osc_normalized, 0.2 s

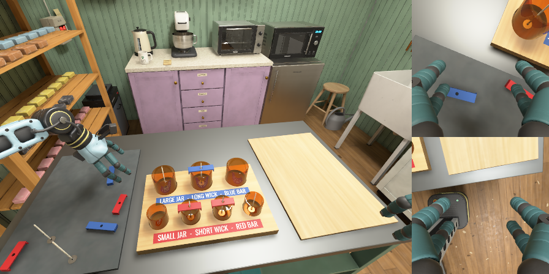R 283 -381 233, 21 -1 -98, -4 -100 0, 76, tips 19 -46 131, 19 46 131, -19 46 131, -19 -47 131. L 574 261 96, 19 -39 -90, -88 -47 1, 89, tips 19 53 131, 19 -53 131, -19 -53 131, -19 53 131. Base. Camera 138 -4 547, 78 -3 -62, -4 -100 0

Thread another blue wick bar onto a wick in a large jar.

[0.000, 0.000, 0.000, 0.000, 0.000, 0.000, -0.37, 0.000, 0.000, 0.000, 0.000, 0.000, 0.000, 0.000, 0.000, 0.000, 0.000, 0.000, 0.000, 0.087, 0.150, -0.067, 0.007, -0.003, -0.208, -0.60, 0.000, 0.000, 0.000, 0.000, 0.000, 0.000, 0.000, 0.000, 0.000, 0.000, 0.000, 0.000, 0.000, 0.000, 0.000]
